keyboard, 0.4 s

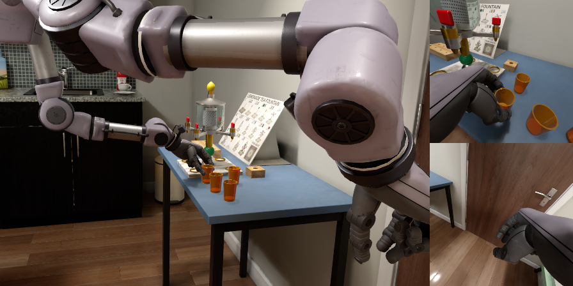R 188 203 407, -5 96 26, 94 -4 34, 19, tips 14 30 125, 22 64 125, 5 63 125, -11 40 66, -27 38 60. L -16 388 1328, 57 77 -30, -47 0 -88, 35, tips 15 -21 124, 23 -72 125, 5 -71 125, -11 -40 62, -27 -38 56. Base. Camera 440, 1 21 98, 100 -3 0

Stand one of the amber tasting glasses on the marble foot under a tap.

L> a41 r18 w9 e2 x15 ring 0 -1 -3 little 0 -1 -3
